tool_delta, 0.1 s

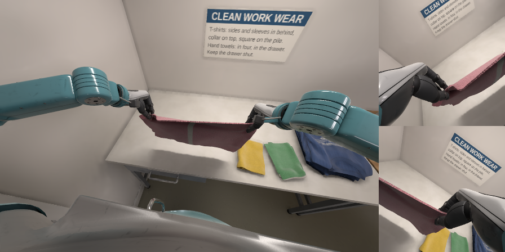R 214 352 289, -16 98 7, 19 -4 98, 0, tips 13 38 125, 22 49 125, 3 49 126. L -157 353 357, 18 98 -1, -18 3 -98, 1, tips 13 -37 125, 22 -53 126, 1 -55 126. Base. Head 10 50. Camera 1532, 0 77 64, 100 0 0

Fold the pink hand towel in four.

R499501501501500500501t508540479i496475486m502485491 L499499499500499500499t507459479i497527486m504515492 B500500500
